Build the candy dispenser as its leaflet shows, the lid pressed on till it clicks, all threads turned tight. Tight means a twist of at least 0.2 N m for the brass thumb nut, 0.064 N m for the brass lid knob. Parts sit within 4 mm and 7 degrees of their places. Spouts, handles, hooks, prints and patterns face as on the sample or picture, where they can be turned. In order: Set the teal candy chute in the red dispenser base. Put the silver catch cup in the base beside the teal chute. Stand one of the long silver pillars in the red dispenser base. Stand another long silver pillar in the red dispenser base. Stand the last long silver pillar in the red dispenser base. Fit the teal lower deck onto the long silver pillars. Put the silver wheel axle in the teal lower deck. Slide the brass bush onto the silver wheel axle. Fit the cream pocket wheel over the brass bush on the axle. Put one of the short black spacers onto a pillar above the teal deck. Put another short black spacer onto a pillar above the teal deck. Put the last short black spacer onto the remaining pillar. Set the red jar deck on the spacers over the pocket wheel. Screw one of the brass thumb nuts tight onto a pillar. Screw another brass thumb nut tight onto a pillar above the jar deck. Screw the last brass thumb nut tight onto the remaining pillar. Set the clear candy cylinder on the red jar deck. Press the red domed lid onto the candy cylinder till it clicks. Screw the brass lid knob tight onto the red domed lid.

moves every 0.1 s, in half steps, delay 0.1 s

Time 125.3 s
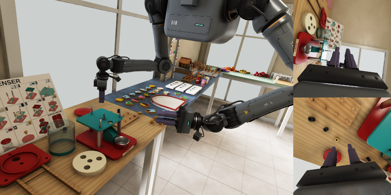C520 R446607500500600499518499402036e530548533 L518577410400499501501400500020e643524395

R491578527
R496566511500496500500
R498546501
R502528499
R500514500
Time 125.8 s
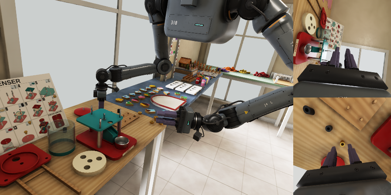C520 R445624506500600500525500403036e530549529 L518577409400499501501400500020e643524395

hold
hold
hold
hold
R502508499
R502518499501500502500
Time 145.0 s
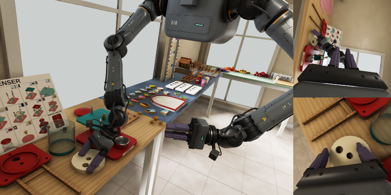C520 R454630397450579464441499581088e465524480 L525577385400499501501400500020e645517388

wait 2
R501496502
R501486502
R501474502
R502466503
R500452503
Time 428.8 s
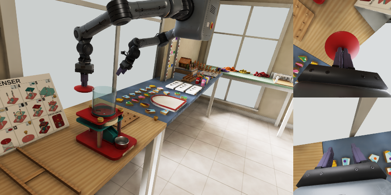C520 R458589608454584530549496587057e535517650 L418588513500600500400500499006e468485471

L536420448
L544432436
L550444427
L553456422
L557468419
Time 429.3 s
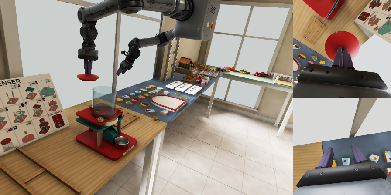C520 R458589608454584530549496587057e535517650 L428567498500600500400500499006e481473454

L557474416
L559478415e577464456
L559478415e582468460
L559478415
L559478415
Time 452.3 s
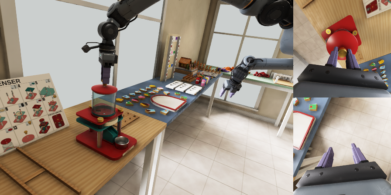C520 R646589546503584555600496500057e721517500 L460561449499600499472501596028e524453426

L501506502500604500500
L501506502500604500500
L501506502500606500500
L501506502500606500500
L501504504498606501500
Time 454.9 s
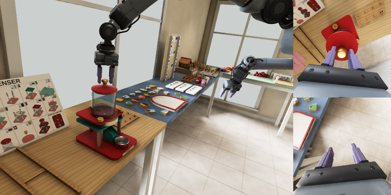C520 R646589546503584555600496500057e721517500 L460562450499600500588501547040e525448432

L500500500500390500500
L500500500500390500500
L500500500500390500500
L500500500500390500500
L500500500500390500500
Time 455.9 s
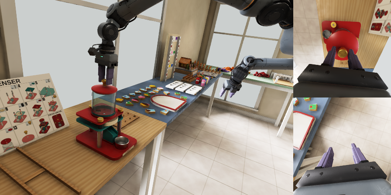C520 R646589546503584555600496500057e721517500 L460562449500600499415500553040e524456425

L500500500500390500500
L501500502500390500500
L502500499500390500500
L500500500500390500500
L500500500500390500500
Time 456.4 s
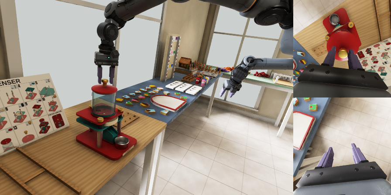C520 R646589546503584555600496500057e721517500 L460562449500600500411500454040e523461423

L500500500500394500500
L500500500500408500500
L500500500500428500472
L500500500500460500500
hold
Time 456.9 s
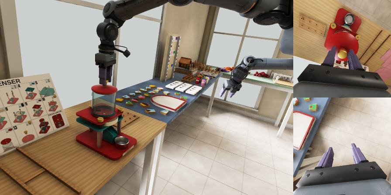C520 R646589546503584555600496500057e721517500 L460562450501600500475500403040e523463422

hold
hold
hold
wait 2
L500502500500528500500
L500502500500558500500
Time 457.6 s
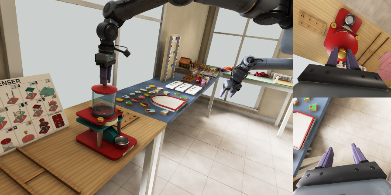C520 R646589546503584555600496500057e721517500 L460562449501600500474500403028e523463422

L501504502500582500500
L501504502500600500500
L500504503500608500500e498496504
L500504503500610500500
L502504503500610500500
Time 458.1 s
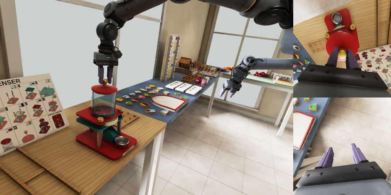C520 R646589545503584555600496500057e721517500 L460562449501600500410500457028e523461423

L502504503500610500500
L502504503500610500500
L502504503500610500500
L502504503500610500500
L502504503500610500500
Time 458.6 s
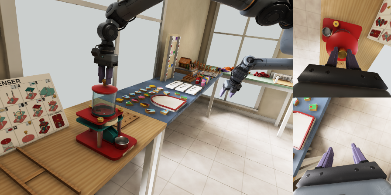C520 R646589546503584555600496500057e721517500 L460562449499600499417500556028e523457424

L502504503499610498500
L501506502499610498500
L503504500500608500500
L504504502500608500500e502486503
L503504500499610498500
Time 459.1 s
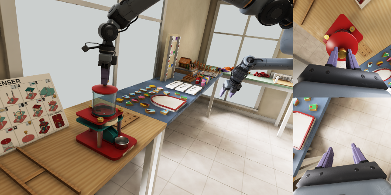C520 R646589546503584555600496500057e721517500 L460562449499600500506501600028e524453427

L501504502499610498500
L503504500500608500500
L502504499500608500500
L502504499498608501500
L500504500498610501500
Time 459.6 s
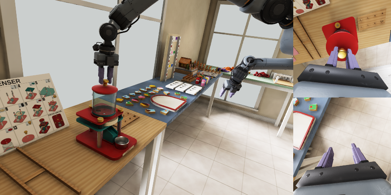C520 R646589546503584555600496500057e721517500 L460562450499600501589501546028e524449430

L500504500498610501500
L500504500498606501512
L499504498500590500500
L499504498500570500500
L500504500498538501500
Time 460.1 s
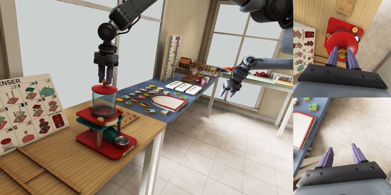C520 R646589546503584555600496500057e721517500 L460563449500600501589500455035e525446436

L500500500498512501500
hold
hold
hold
hold
L500500500500472500500e499504486
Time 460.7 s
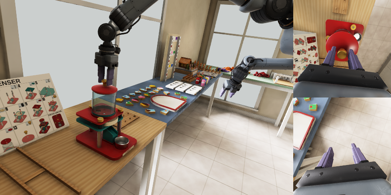C520 R646589546503584555600496500057e721517500 L460563450500600500584501446040e525446438

L500500500500442500500
L500500500501416502500
L498498501501400502500
L500498500500392500500
L500498500500392500500
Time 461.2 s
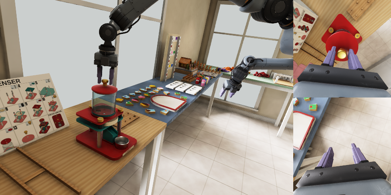C520 R646589546503584555600496500057e721518500 L460563450499600501599501512040e525447433

L502498499500392500500
L502500499500392500500
L500500500500390500500
L499500498501390502500
L500498500501392502500
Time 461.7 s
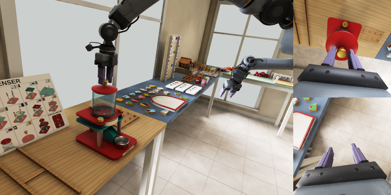C520 R646589546503584555600496500057e721518500 L460562450499600500540501592040e524451429

L500500500500392500500
L500500500500390500500
L500500500500390500500
L500500500500392500500
L500500500500392500500
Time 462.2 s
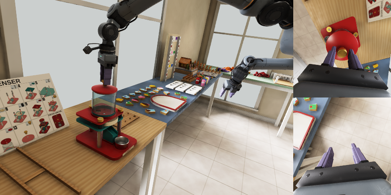C520 R646589546503584555600496500057e721518500 L460562449499600499441500581040e524455425

L502502499500390500500
L500502500500390500500
L500500500500392500500e498522491
L500500500500392500500
L503500500500392500500
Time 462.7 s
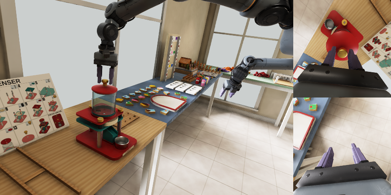C520 R646589546503584555600496500057e721518500 L460562450500600499400500491040e523460424

L500500500500390500500
L500500500500390500500
L500500500500394500500
L500500500500410500500
L500500500501430502472
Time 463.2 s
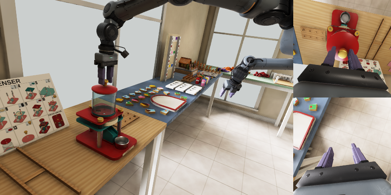C520 R646589546503584555600496500057e721518500 L460562450501600500455500411040e523463422

L500500500500462500500
L500500500500488500500
hold
hold
L500500500
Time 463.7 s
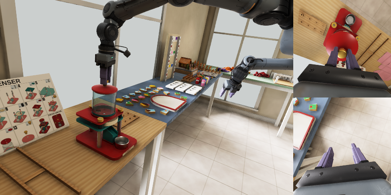C520 R646589546503584555600496500057e721518500 L460562449500600500478500402028e523464421

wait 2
L500502500500528500500
L500502500500558500500
L501504502500582500500
L501504502500600500500
L501504502500608500500
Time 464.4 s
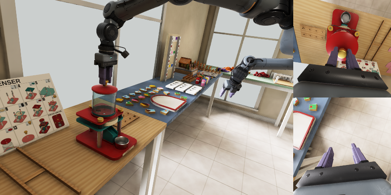C520 R646589546503584555600496500057e721518500 L460562449501600500443500417028e523462422

L501504502500610500500e500496507
L501504502500610500500
L501504502500610500500
L501504502500610500500
L501504502500610500500
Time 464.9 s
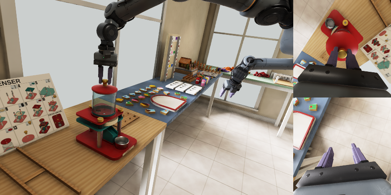C520 R646589546503584555600496500057e721517500 L460562449500600499400500506028e523459423

L502504503498610501500
L502504503498610501500
L501504502500610500500
L501504502499610498500
L503504500500610500500
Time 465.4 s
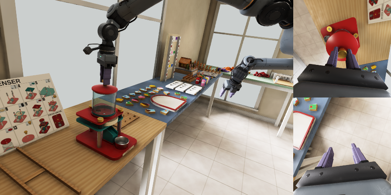C520 R646589546503584555600496500057e721517500 L460562449499600499455500589028e524455426

L503504500500610500500e500490507
L503504500499610498500
L501504502500608500500
L501504502500608500500
L501504502498610501500
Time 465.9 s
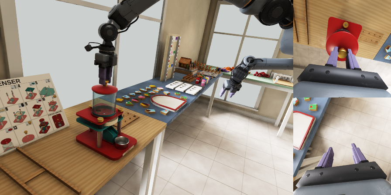C520 R646589546503584555600496500057e721517500 L460562449499600500554500584028e524451428

L501504502498610501500
L502504499498608501500
L502504499498610501500
L500504500498606501512
L500504500498590501500
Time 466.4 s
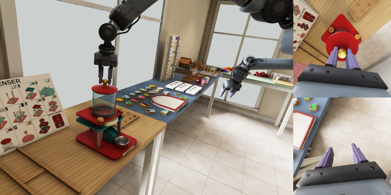C520 R646589546503584555600496500057e721517500 L460563450499600501600501496028e525447434

L500504500498570501500
L500504500500540500500
hold
hold
hold
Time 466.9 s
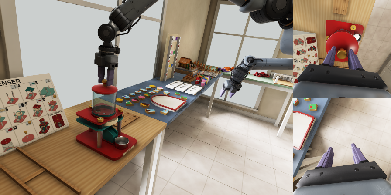C520 R646589546503584555600496500057e721517500 L460563450500600501584500446040e525446437

hold
hold
L500498500500472500500e499502486
L500498500500442500500
L500500500500418500500
L499500498498400501500
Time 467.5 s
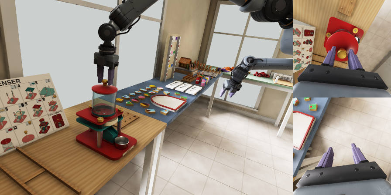C520 R646589546503584555600496500057e721517500 L460563450500600501596500473040e525447435

L500500500500392500500
L500500500501390502500
L500498497500392500500
L500498500500392500500
L500498500500390500500
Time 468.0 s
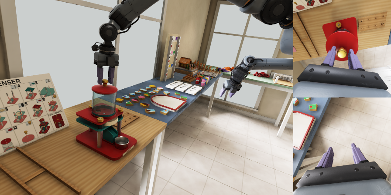C520 R646589546503584555600496500057e721517500 L460562449499600500573501568040e524449430

L500500500500392500500
L502500499500392500500
L500500500500392500500
L500500500500390500500
L501500502500390500500
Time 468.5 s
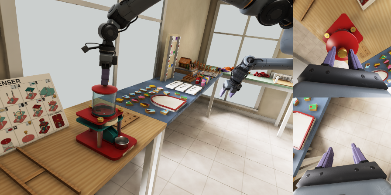C520 R646589546503584555600496500057e721517500 L460562449499600499478500598040e524453426

L500500500500390500500
L500500500500392500500e498522491
L500502500500392500500
L502502499500392500500
L502500499500390500500
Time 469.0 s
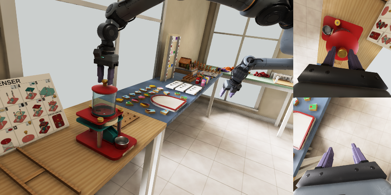C520 R646589546503584555600496500057e721517500 L460562450500600499405500531040e523458424

L500500500500390500500
L500500500500392500500
L500500500500392500500
L500500500500390500500
L500500500500392500500
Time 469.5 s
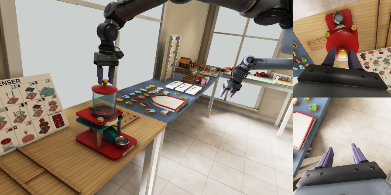C520 R646589546503584555600496500057e721517500 L460562449500600500425500433040e523462422

L500500500500410500500
L500500500500430500472
L500500500500462500500
L500500500500488500500
hold
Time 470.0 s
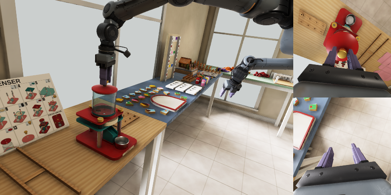C520 R646589546503584555600496500057e721517500 L460562450500600500479500402030e523464422

hold
hold
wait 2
L500500500500528500500
L500502500500558500500
L500504500500584500500e500500503
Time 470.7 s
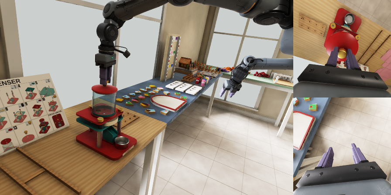C520 R646589546503584555600496500057e721517500 L460562449500600500465500406028e523463422

L501504502500600500500
L501504502500608500500
L501504502500610500500
L501504502500610500500
L501504502500610500500
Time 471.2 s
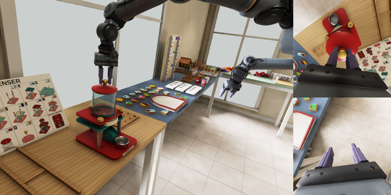C520 R646589546503584555600496500057e721517500 L460563449500600500403500475028e523461423

L501504502498610501500
L502504503498610501500
L501504502500610500500
L501504502499610498500
L502504503500610500500
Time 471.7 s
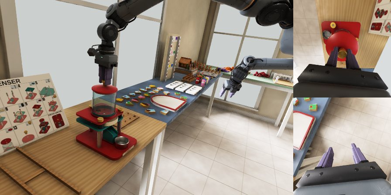C520 R646589546503584555600496500057e721517500 L460563449500600499429500571028e523457425

L501504502500610500500e501490504
L503504500500610500500
L501504502500610500500
L501504502498610501500
L503504500498610501500
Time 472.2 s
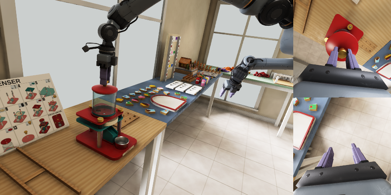C520 R646589546503584555600496500057e721517500 L460563449499600500526500597028e524453427

L503504500500610500500
L502504499499606498512
L502504499498592501500
L502504499498570501500
L500504500498540501500
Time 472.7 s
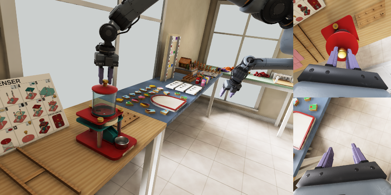C520 R646589546503584555600496500057e721517500 L460563450499600501593501536029e524449431

hold
hold
hold
hold
hold
L500498500500466500500
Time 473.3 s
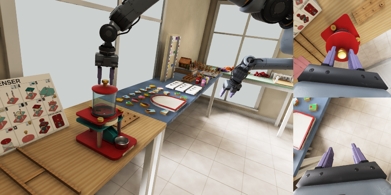C520 R646589546503584555600496500057e721517500 L460563450499600500597501525040e525448432

L500496500502432499500
L500496500502420499500
L500498500500424500472
L499500498498452501500e500508487
hold
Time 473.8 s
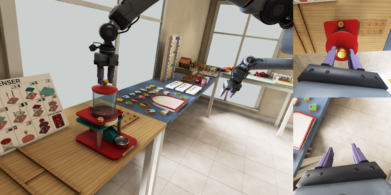C520 R646589546503584555600496500057e721517500 L460563450499600500566501575040e524450429

hold
hold
hold
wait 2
L500502500500524500500
L500502500500550500500
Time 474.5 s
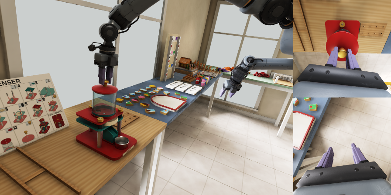C520 R646589546503584555600496500057e721517500 L460563449498600500564501576028e524451429

L500504500500570500500
L500506500499586498500
L500508500499594498500
L501508502500594500500
L503510500500594500500
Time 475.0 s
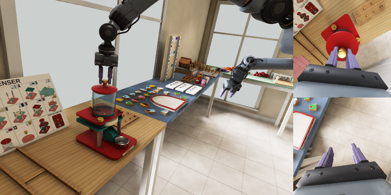C520 R646589546503584555600496500057e721517500 L460563449499600500598501519028e525448432

L503510500499594498500
L501510502499594498500
L503512500500592500500
L502512503502580499500e500506510
L501512502500562500512
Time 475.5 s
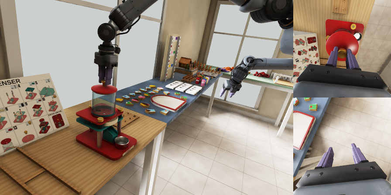C520 R646589546503584555600496500057e721517500 L460563449499600500578501437028e525446438

L502510503500536500500
hold
L501506502
L497496500
L497494500
